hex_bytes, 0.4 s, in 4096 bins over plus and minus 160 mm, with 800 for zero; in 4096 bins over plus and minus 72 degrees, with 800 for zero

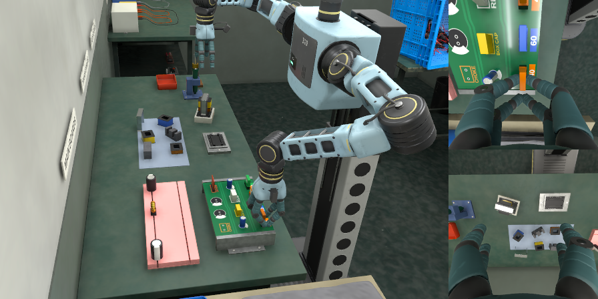R -50 549 1521, 0 100 0, 19 0 -98, 112, tips 19 -66 131, 19 66 131, -19 66 131, -19 -66 131. L 140 754 887, -1 100 1, 98 1 19, 2, tips 18 8 130, 19 -10 130, -19 -6 130, -19 4 130. Base. Camera 826, 2 52 85, 100 -4 0

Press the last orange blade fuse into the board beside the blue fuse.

8017FC8018008008000008008008008008008008008008008008008007FC80A85C800800800FFF800800800800800800800800800800800800800800800
